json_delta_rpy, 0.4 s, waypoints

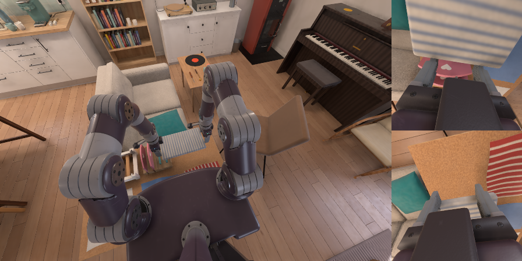R 392 -201 190, -1 -1 -100, -100 0 1, 72. L 393 98 184, -1 1 -100, -100 0 1, 72. Base. Camera 8 -21 944, 50 -16 -85, -30 -95 0

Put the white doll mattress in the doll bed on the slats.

{"right": {"position": {"x": 0.0, "y": 4.8, "z": 0.5}, "rotation": {"roll": 1.4, "pitch": -0.4, "yaw": 0.0}}, "left": {"position": {"x": 0.5, "y": -4.4, "z": 0.0}, "rotation": {"roll": -0.7, "pitch": -0.2, "yaw": -0.1}, "grip": 0.76}, "base": {"forward": 0.0, "left": 16.4, "turn_left": -0.1}}
